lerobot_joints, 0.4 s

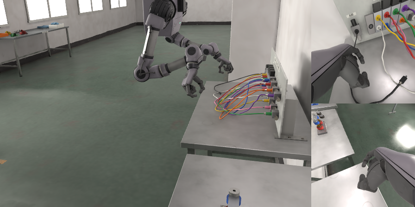R joints -23 5 136 -26 -110 138, 267 -391 217, 53 -9 -85, -64 -69 -33, 12, tips 15 28 108, 23 65 109, 5 43 74, -11 40 66, -27 38 60. L joints -32 44 114 31 -37 38, 357 402 119, 5 -30 -95, -98 -19 1, 14, tips 15 -24 108, 22 -64 110, 5 -43 74, -11 -40 66, -27 -38 59. Torso joints 643. Base. Camera 460 -1792 710, -27 90 -35, 96 27 -4
{"right_j1.pos": -22.5, "right_j2.pos": 5.4, "right_j3.pos": 135.7, "right_j4.pos": -26.0, "right_j5.pos": -110.0, "right_j6.pos": 138.1, "right_grip.pos": 12, "right_thumb_x.pos": 15.2, "right_thumb_y.pos": 27.7, "right_thumb_z.pos": 107.9, "right_index_x.pos": 22.5, "right_index_y.pos": 65.1, "right_index_z.pos": 109.2, "right_middle_x.pos": 5.0, "right_middle_y.pos": 43.4, "right_middle_z.pos": 73.9, "right_ring_x.pos": -11.3, "right_ring_y.pos": 40.2, "right_ring_z.pos": 65.9, "right_little_x.pos": -27.1, "right_little_y.pos": 37.8, "right_little_z.pos": 59.5, "left_j1.pos": -32.1, "left_j2.pos": 44.4, "left_j3.pos": 114.1, "left_j4.pos": 31.0, "left_j5.pos": -36.5, "left_j6.pos": 37.9, "left_grip.pos": 15, "left_thumb_x.pos": 15.5, "left_thumb_y.pos": -24.5, "left_thumb_z.pos": 108.2, "left_index_x.pos": 22.5, "left_index_y.pos": -64.4, "left_index_z.pos": 109.5, "left_middle_x.pos": 5.0, "left_middle_y.pos": -43.3, "left_middle_z.pos": 74.2, "left_ring_x.pos": -11.3, "left_ring_y.pos": -40.0, "left_ring_z.pos": 66.1, "left_little_x.pos": -27.1, "left_little_y.pos": -37.9, "left_little_z.pos": 59.4, "t1.pos": 642.6, "forward.pos": 0.0, "left.pos": 0.0, "turn_left.pos": 0.0}

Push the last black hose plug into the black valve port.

{"right_j1.pos": -22.4, "right_j2.pos": 5.1, "right_j3.pos": 135.6, "right_j4.pos": -26.2, "right_j5.pos": -109.9, "right_j6.pos": 137.9, "right_grip.pos": 12, "right_thumb_x.pos": 15.2, "right_thumb_y.pos": 27.7, "right_thumb_z.pos": 107.9, "right_index_x.pos": 22.5, "right_index_y.pos": 65.1, "right_index_z.pos": 109.2, "right_middle_x.pos": 5.0, "right_middle_y.pos": 43.4, "right_middle_z.pos": 73.9, "right_ring_x.pos": -11.3, "right_ring_y.pos": 40.2, "right_ring_z.pos": 65.9, "right_little_x.pos": -27.1, "right_little_y.pos": 37.8, "right_little_z.pos": 59.5, "left_j1.pos": -32.1, "left_j2.pos": 12.6, "left_j3.pos": 115.3, "left_j4.pos": -1.5, "left_j5.pos": -44.1, "left_j6.pos": 52.0, "left_grip.pos": 8, "left_thumb_x.pos": 16.5, "left_thumb_y.pos": -30.7, "left_thumb_z.pos": 107.3, "left_index_x.pos": 22.5, "left_index_y.pos": -59.2, "left_index_z.pos": 107.5, "left_middle_x.pos": 5.0, "left_middle_y.pos": -43.3, "left_middle_z.pos": 72.2, "left_ring_x.pos": -11.3, "left_ring_y.pos": -40.0, "left_ring_z.pos": 64.1, "left_little_x.pos": -27.1, "left_little_y.pos": -37.9, "left_little_z.pos": 57.4, "t1.pos": 642.7, "forward.pos": 0.0, "left.pos": -0.2, "turn_left.pos": 0.0}
